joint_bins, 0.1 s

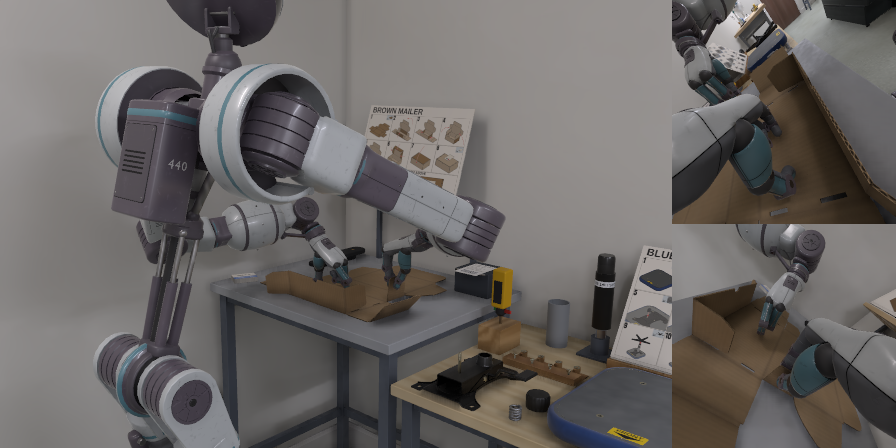R joints 78 16 -79 65 104 -48 -61, 748 146 59, 4 19 -98, -1 98 19, 0, tips 20 48 153, 26 65 155, 6 65 154. L joints 40 40 -23 84 79 -78 -75, 665 313 12, 10 0 -99, -10 100 -1, 39, tips 22 -18 142, 22 -99 143, 8 -55 93. Torso joints 531. Base. Camera -732 -1121 637, 69 70 -21, 71 -70 0

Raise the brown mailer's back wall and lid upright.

128 128 128 128 128 128 128 0 128 128 128 128 128 128 128 128 128 128 128 128 128 128 128 128 83 128 128 128 128 128 128 128 128 128 128 128 128 128
